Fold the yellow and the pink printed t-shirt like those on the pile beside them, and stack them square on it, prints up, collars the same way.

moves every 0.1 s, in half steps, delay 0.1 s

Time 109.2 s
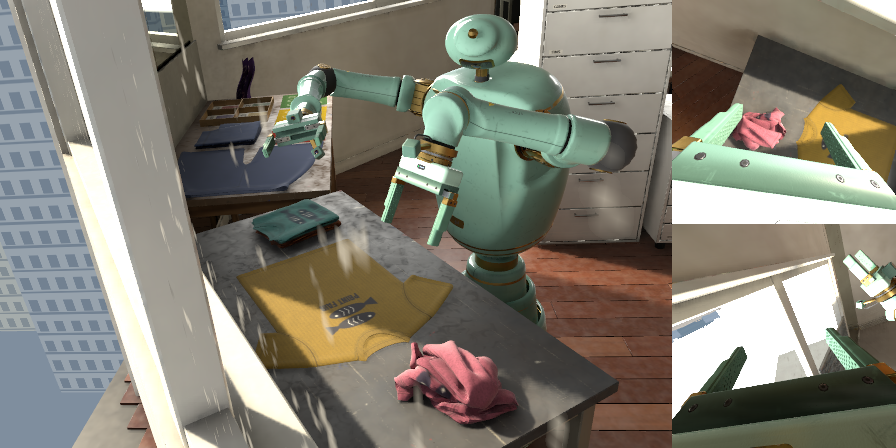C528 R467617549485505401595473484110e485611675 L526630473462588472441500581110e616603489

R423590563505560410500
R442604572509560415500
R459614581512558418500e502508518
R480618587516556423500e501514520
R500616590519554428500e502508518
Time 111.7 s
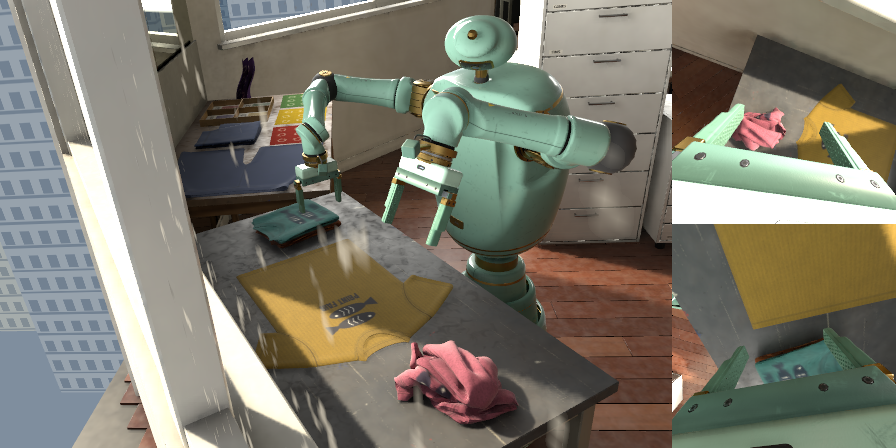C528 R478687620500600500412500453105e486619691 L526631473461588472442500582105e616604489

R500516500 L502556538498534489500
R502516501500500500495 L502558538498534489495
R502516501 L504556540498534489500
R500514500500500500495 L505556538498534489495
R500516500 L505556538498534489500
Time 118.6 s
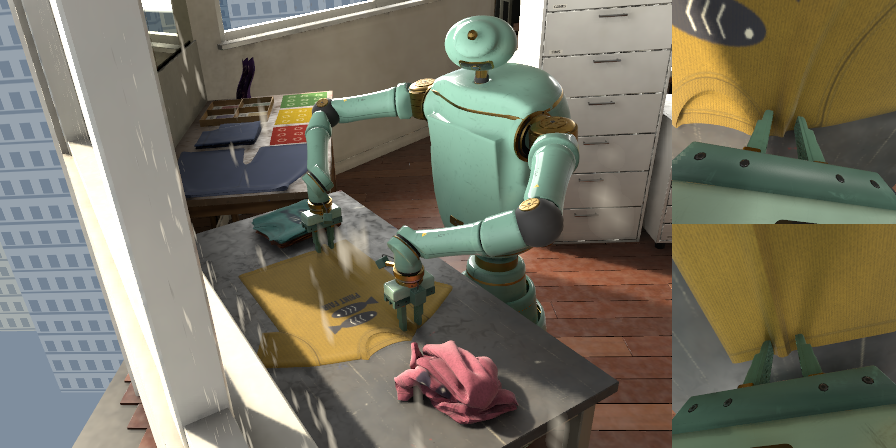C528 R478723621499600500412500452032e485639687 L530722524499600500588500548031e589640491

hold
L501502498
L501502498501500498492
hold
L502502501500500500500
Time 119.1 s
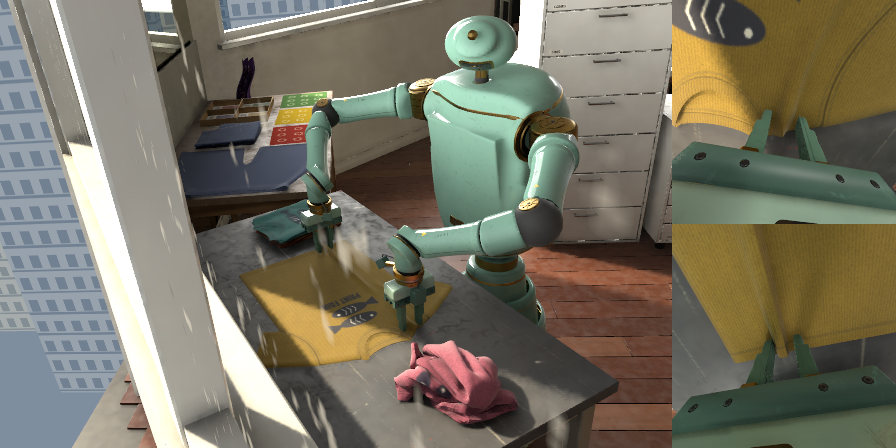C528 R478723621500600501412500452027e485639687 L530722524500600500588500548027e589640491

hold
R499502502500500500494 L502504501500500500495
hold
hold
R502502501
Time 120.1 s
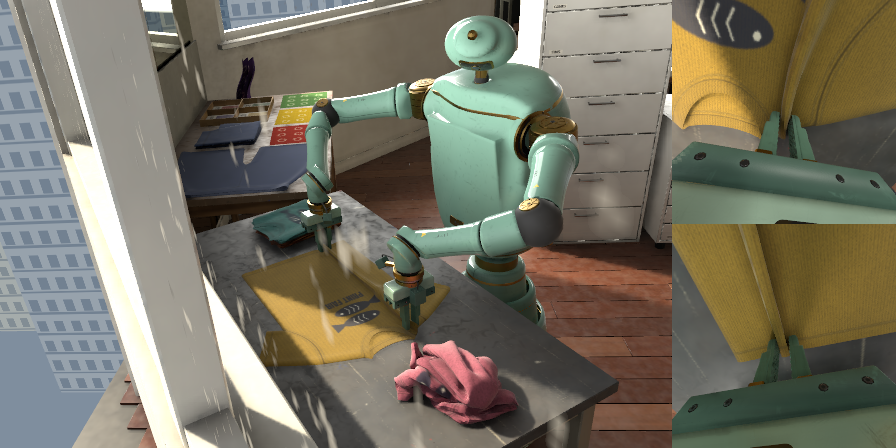C528 R478723621500600500412500452016e485639687 L530722524500600501588500548014e589640491

hold
R500502503500500500500 L500502500500500500500
hold
R500502500500500500497 L503502500500500500497
R500502500500500500497 Le497494500
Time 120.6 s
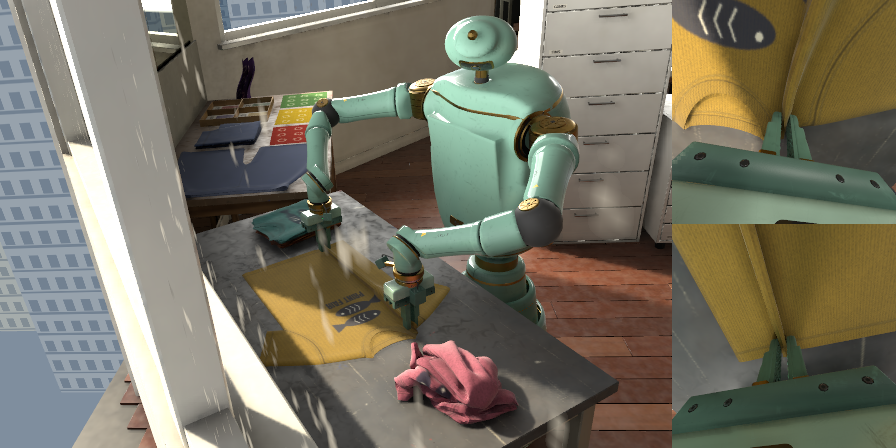C528 R478723621500600500412500452005e485639687 L530722524500600500588500548005e589640491

R500502500500500500503 L500502500500500500503
L500502500
R500502503500500500497
L500502500500500500495
hold
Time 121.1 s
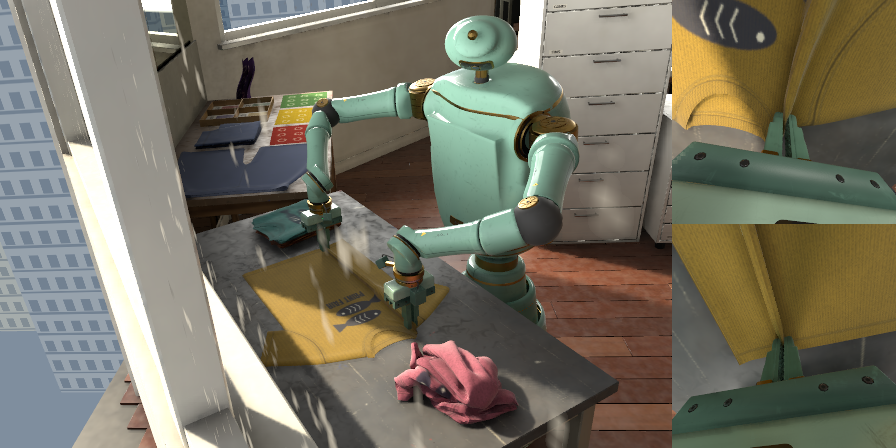C528 R477723621500600500412500452004e485639687 L530722524500600500588500548006e589639491

R500502500
hold
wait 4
R500492500 L500492500
R502480501 L502482501
R502474501 L500474500
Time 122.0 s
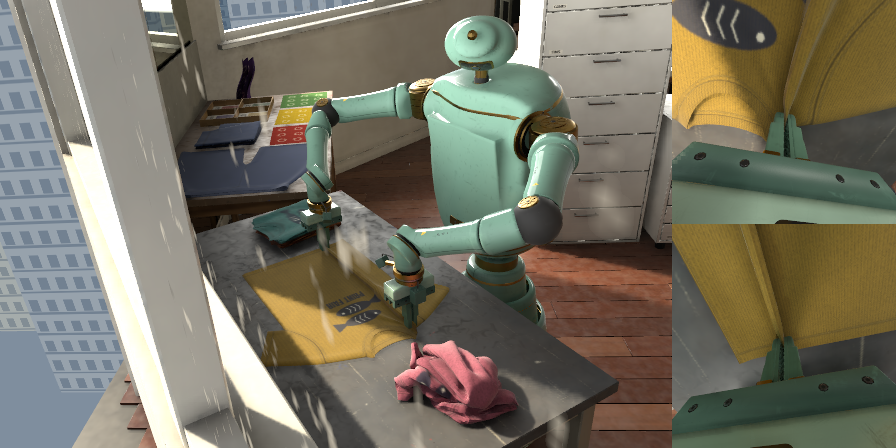C528 R477722621500600500412500452004e485639687 L530721524500600500588500548003e589639491

R502472501 L503470500
R500460503500500503500 L503458500499500502500
R500446503 L501446498
R503438502498500503500 L503438500498500503500
R503438502498500503500 L503438502498500503500
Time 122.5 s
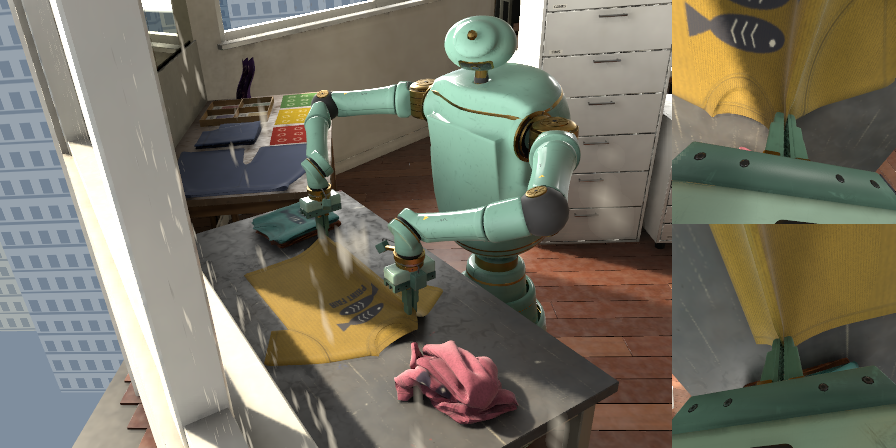C528 R478711621498600500412498452004e485634689 L530710524498600500588502547003e591634490

R503438502498500503500 L503438502498500503500
R505438503499500504500 L504440501498500503500
R508438506499500504500 L508438503497500505500
R513438506498500506500 L513436506497500505500
R516436509495500507500 L514436508497500505500
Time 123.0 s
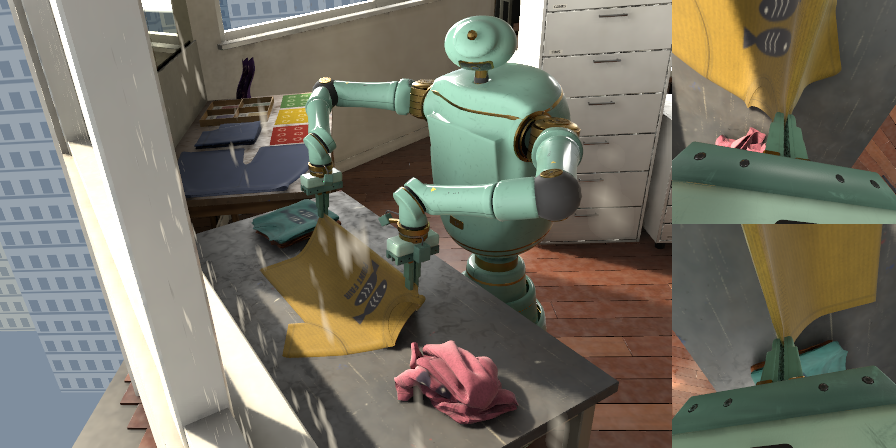C528 R479694622494600497412493453004e487625694 L532693524494600497588507547003e595625488

R516436509495500507500e512462518 L514436508495500507500
R516436509498500506500 L514434508495500507500
R516436509498500506500 L514436508495500507500
R516436509497500508500 L514436508498500506500
R514436508497500508500 L514436508498500506500
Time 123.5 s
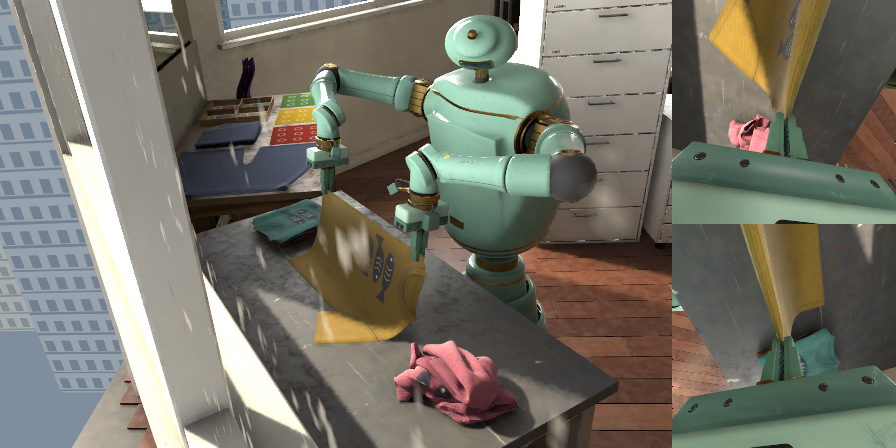C528 R483677624487599493413486453004e490616699 L535675527487599493587515547003e600616488

R514436508498500506500 L514436508495500507500
R516436509497500505500 L514436508495500507500
R519436511495500507500 L519436511495500507500
R522438513497500508500 L524436512495500507500
R526440516497500508500 L525436513495500507500
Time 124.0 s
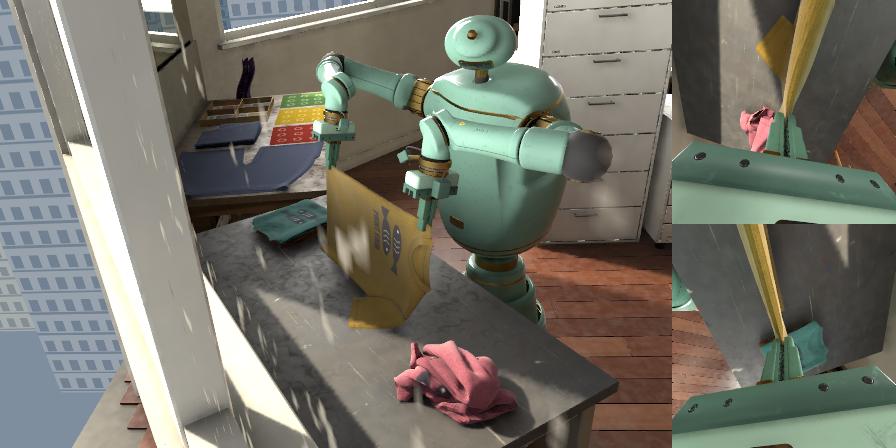C528 R487659626481598490414478454004e494608704 L540658529481598490586522546003e606607489

R525438513498500506500 L524438512495500507500
R525438513498500506500 L522438513497500505500
R525438513497500508500 L524438515498500506500
R524440515497500508500 L525438513495500507500
R524438515498500506500 L525438513495500507500
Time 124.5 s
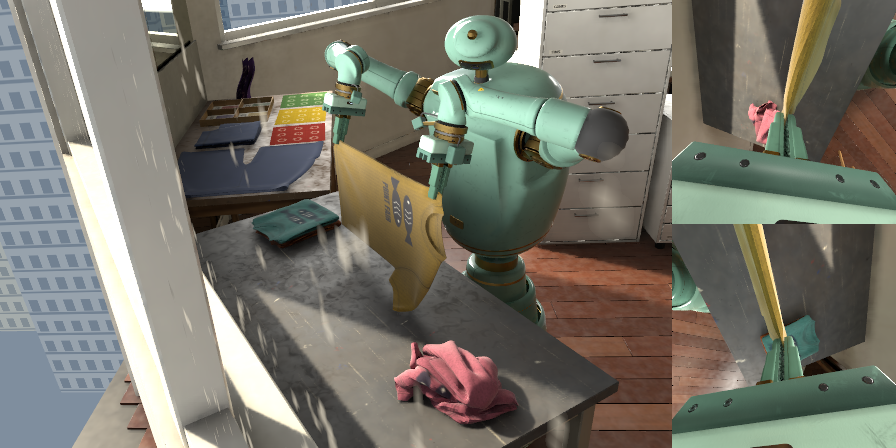C528 R494642630474596486416471455004e499601708 L547641533474596487584529546003e613598491

R524438515497500505500 L524438512495500507500
R524444512497500505500 L522442511497498505500
R514464508 L514464508498500503500
R505488503500500503500 L505488503499500502500
hold
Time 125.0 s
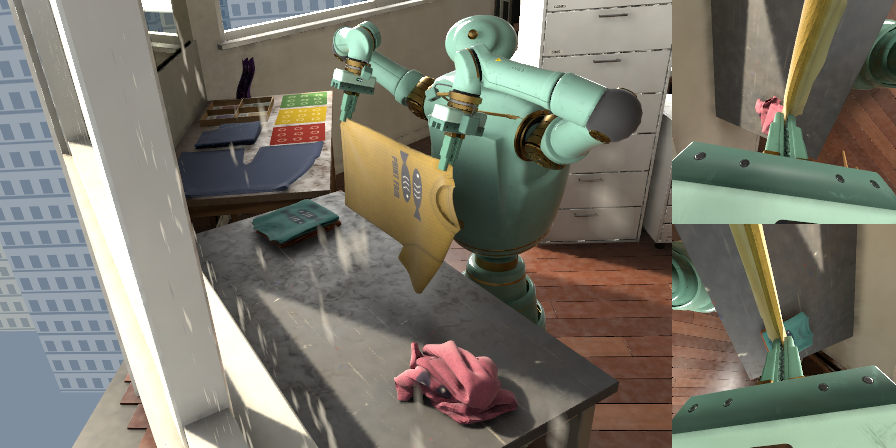C528 R499629633470594484417466455004e504594711 L552628535470594484583534544003e619591494

hold
hold
L502498501
hold
hold
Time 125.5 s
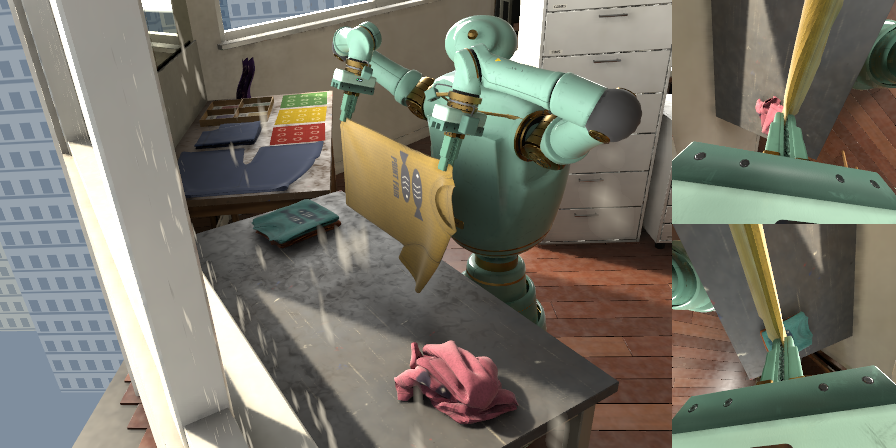C528 R499630633470594484417466455004e504594711 L552628535470594484583534545003e619591494

hold
hold
hold
hold
hold
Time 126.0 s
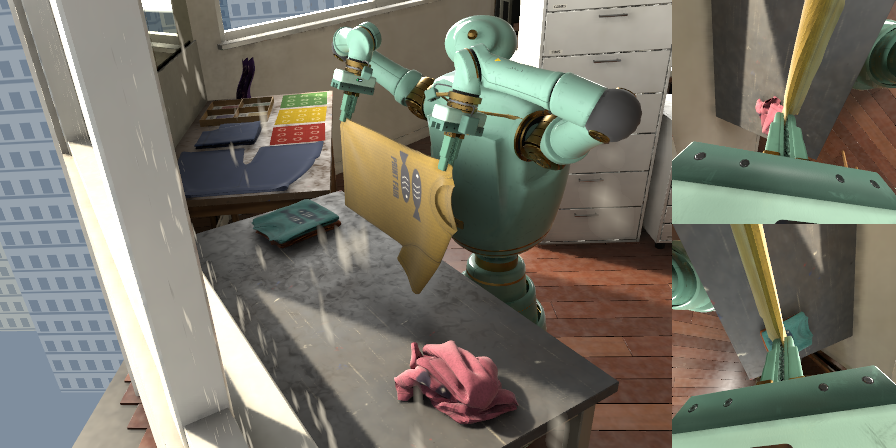C528 R499630633470594484417466455004e504594711 L552628535470594484583534545003e619591494

hold
hold
hold
hold
hold
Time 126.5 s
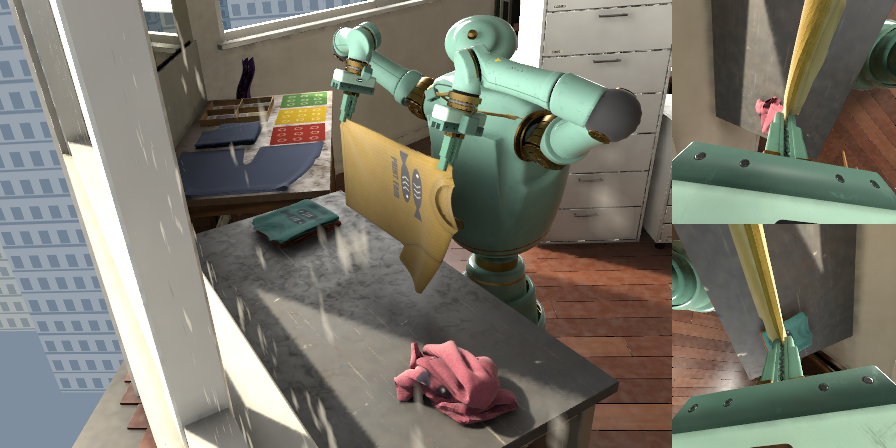C528 R499630633470594484417466455004e504594711 L552628535470594484583534545003e619591494

hold
hold
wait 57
B499500500
B491500500
B477500500
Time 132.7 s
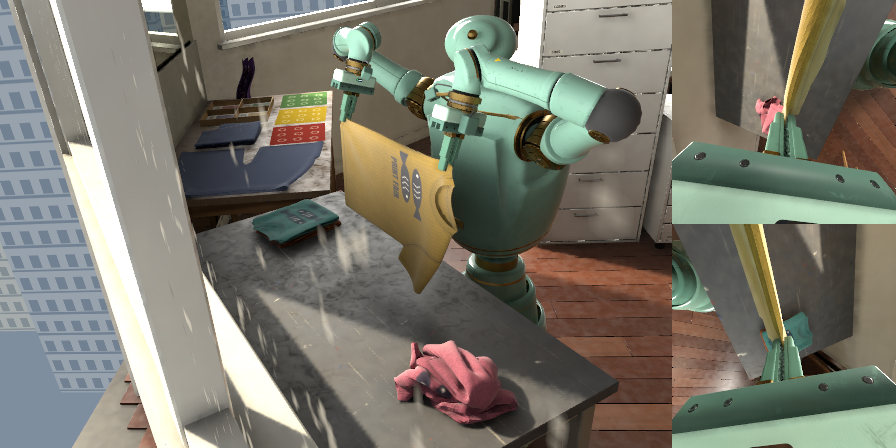C528 R499630633470594484417466455004e505594711 L552628535470594484583534545003e619591494

B462500500
R511494505 B451500500
B448500500
B451500500
B460500500
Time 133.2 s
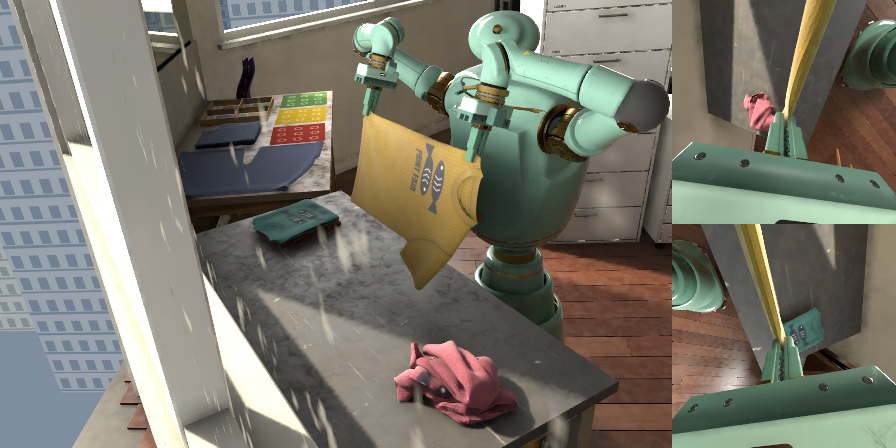C528 R518629643469594484417466455004e523594721 L570628546470594484583534545003e637591504

B473500500
hold
hold
hold
hold
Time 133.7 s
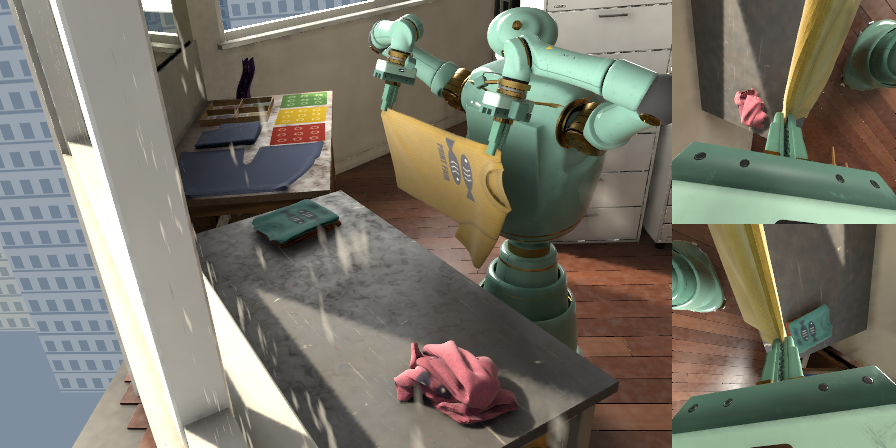C528 R528630648469594484417466455004e533594727 L580628551470594484583534545003e647591510

hold
hold
hold
hold
hold
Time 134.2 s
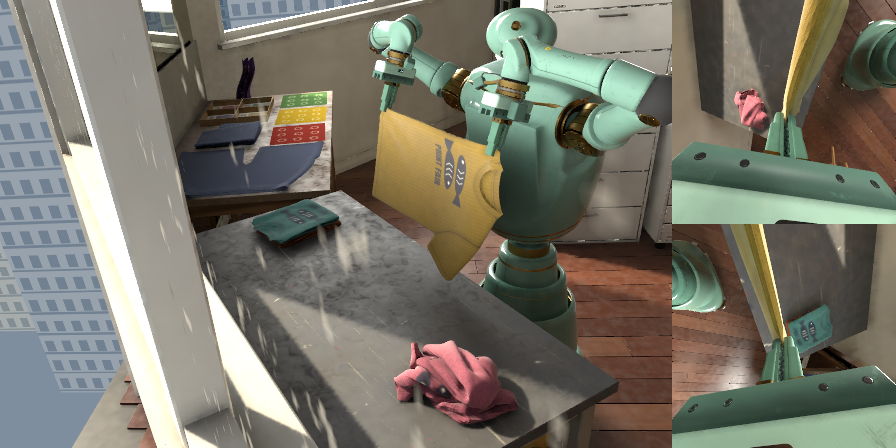C528 R527630648470594484417466455004e533594727 L580628551470594484583534545003e647591510

hold
hold
hold
hold
hold
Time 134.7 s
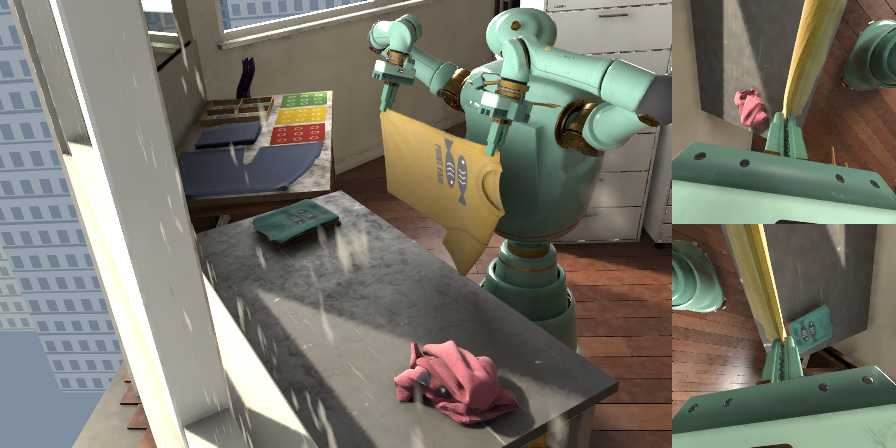C528 R527630648470594484417466455004e533594727 L580628551470594484583534545003e647591510

hold
hold
hold
R498502499 L498502499
R486514492 L486514492
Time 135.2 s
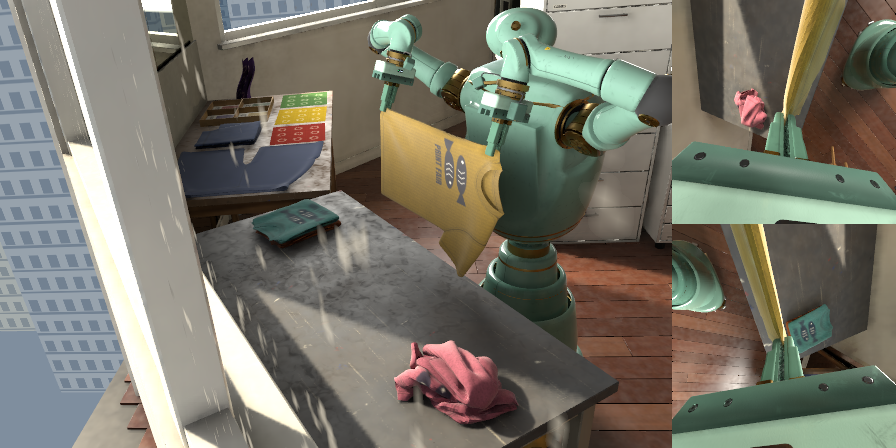C528 R527630648470594484417466455004e533594727 L580628551470594484583534545003e647591510

R473526486 L473528486
R467532481 L467534481
R465532480497500500500 L465532480
R467534481498500499500 L467534481
R466536483 L467536481500500500500
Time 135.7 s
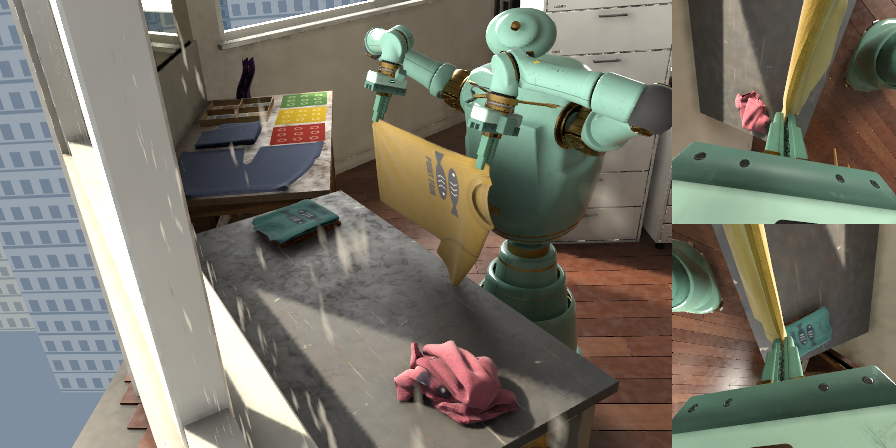C528 R521636644470594484417466455004e529598724 L573635547471594484583534545003e642595508

R464536482501500498500 L467536481501500498500
R465534480 L467536481
R467534481501500498500 L467536481501500498500
R467534481 L467534481
R466534483501500498500 L467536481501500498500
